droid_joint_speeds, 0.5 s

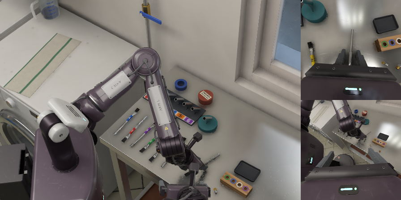R joints 109 62 -72 119 -65 47 -88, 385 -73 321, -7 74 -67, 99 -5 -16, 110. L joints 118 25 -132 121 -68 -22 29, 486 189 21, 49 26 -83, 47 -88 0, 34. Torso joints 668. Camera 310 -847 1612, 1 65 -76, 99 -9 -7

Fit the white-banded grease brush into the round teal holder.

[0.00, 0.00, 0.00, 0.00, 0.00, 0.00, 0.00, 0.00, -0.02, 0.00, -0.01, -0.03, 0.02, -0.01, -0.03, 1.00, 0.000]
